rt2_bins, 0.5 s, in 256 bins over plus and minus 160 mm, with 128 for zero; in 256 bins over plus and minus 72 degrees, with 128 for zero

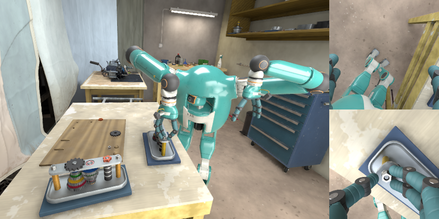R 535 -94 129, 1 0 -100, -28 -96 0, 15, tips 0 -17 145, 12 16 146, -12 16 146. L 358 231 218, 0 0 -100, 69 -73 0, 126, tips 0 75 145, 12 -74 147, -12 -74 147. Base. Camera 1170 75 503, -90 -26 -36, -30 95 7

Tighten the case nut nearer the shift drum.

0 126 128 128 128 128 230 224 128 128 128 128 128 128 128 128 128 128 128 128 128 128 128 0 128 128 128 128 128 128 128 128 128 128 128 128
